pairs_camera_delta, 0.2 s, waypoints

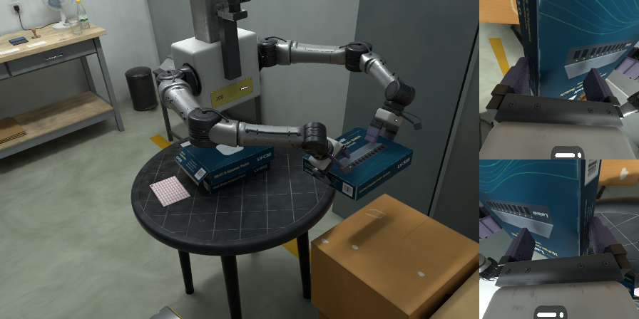R 304 23 1345, 51 49 71, -61 78 -10, 94. L 478 -64 1449, -35 91 20, -71 -12 -70, 94. Base. Camera 1724, -9 -84 -54

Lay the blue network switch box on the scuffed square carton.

R: position x=+7 y=-8 z=+3 rotation rx=+1.2 ry=+0.9 rz=-1.6 | L: position x=-9 y=+1 z=-7 rotation rx=-1.5 ry=-0.3 rz=+1.6 | base forward=+10 left=+0 turn_left=+0.0
